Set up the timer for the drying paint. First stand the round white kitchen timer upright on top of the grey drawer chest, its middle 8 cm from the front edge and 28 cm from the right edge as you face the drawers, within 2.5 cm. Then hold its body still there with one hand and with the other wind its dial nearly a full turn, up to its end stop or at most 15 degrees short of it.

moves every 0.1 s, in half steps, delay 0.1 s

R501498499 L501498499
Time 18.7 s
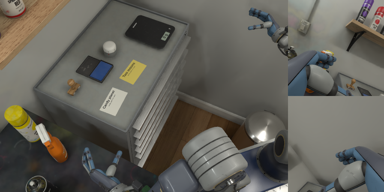C559 R612690461403504526525490596081t513490603i518589604m503590605r489590602e639633371 L468691316498514599598520499081t513510603i518411604m503411605r489410602e535627291

hold
Li501500500r500509501
Lm501500500r500536496
Li502500500m502500500r502554473
Lr502544457
Lr502521462
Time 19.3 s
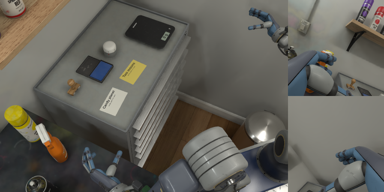C559 R612690461403504526525490596081t513490603i518589604m503590605r489590602e639633371 L468691316498514599598520499081t513510603i519411604m504411605r489446597e535627291

hold
hold
R499498496 Lr500500496
R489500497 Lr500499496
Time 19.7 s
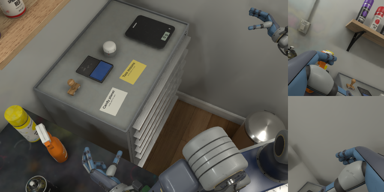C559 R612690461404504526525490596081t513490603i518589604m503590605r489590602e639633371 L468691316498514599598520499081t513511603i520411604m505411605r491467559e535627291

R476502498500500497500
R455508496497500494500
R432514495496500493500
R414518493496500490500
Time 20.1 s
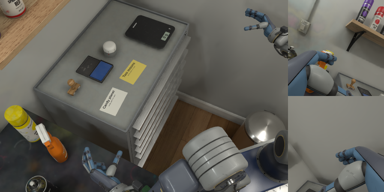C559 R606691461404507526525490596081t513490603i518589604m503590605r489590602e637633371 L468691316498514599598520499081t513511603i520411604m505411605r491466555e535627291

R404518494496500490500
R401518494496500490500
R398520494495500489500
R400520493495500489500
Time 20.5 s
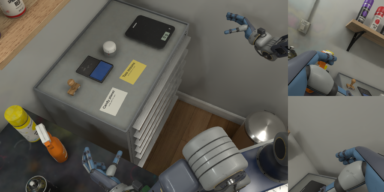C559 R586695460404514525524492597081t513490603i518589604m503590605r489590602e629632371 L468691316498514599598520499081t513511603i520411604m505411605r491466555e535627291

R400520493496500490500
R401520494496500490500
R401518494496500490500
R401518494496500490500
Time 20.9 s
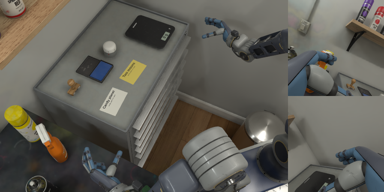C559 R563701459406523524524493597081t513490603i518589604m503590605r489590602e619634372 L468691316498514599598520499081t513511603i520411604m505411605r491466555e535627291

R405518496495500489500
R422516496495500491500e421512486
R441512495497502494500e402514469
R446506496499500496500e404518462
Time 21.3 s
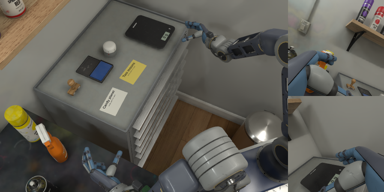C559 R543706459408531523523496597081t513490603i518589604m503590605r489590602e605637372 L468691316498514599598520499081t513511603i520411604m505411605r491466555e535627291

R444508495497500494500e408524463
R424512495497500491500e397536457
R407516494496500490500e394548454
R400518493496500490500e406552459
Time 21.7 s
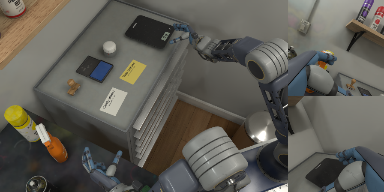C559 R529708458410536523523496597081t513490603i518589604m503590605r489590602e584642364 L468691316498514599598520499081t513511603i520411604m505411605r491466555e535627291

R400518493496502490500e426550471
R398520494496502490500e436552478
R400520496496500490500e438558481
R400518493496500490500e447560487
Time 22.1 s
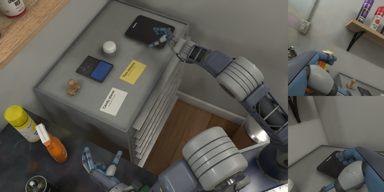C559 R506713457413544521523498597081t513490603i518589604m503590605r489590602e566654357 L468691316498514599598520499081t513511603i520411604m505411605r491466555e535627291

R403518493496500490500e460556499
R414518496496500490500e476546515
R428514496496500493500e488536525
R451508497499500496500
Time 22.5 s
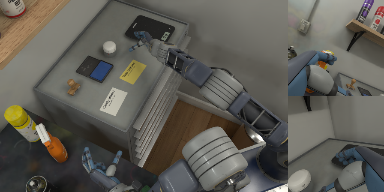C559 R484718456417552519522499597081t513490603i518589604m503590605r489590602e557665357 L468691316498514599598520499081t513511603i520411604m505411605r491466555e535627291

R473502498500500497500
R490498498
R499498499
hold
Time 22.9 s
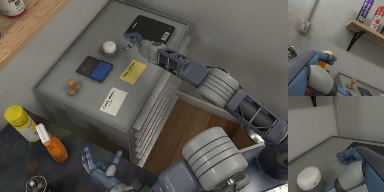C559 R477720456418554519523500597081t513490603i518589604m503590605r489590602e557669361 L468691316498514599598520499081t513511603i520411604m505411605r491466555e535627291

hold
R501496499
Rt500501500i500499500m500499500r500499500
R497500500t500505501i500497501r500497500
R490506501t500518504i500490503m500494501r500497500
